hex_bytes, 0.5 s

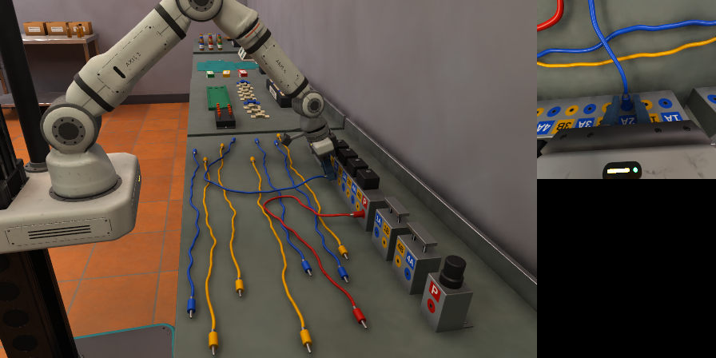R 181 482 1030, 33 94 5, -16 1 99, 24. Base. Camera 1377, 0 44 90, 100 -1 0

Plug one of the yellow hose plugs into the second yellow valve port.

824802762800800800C85800800800
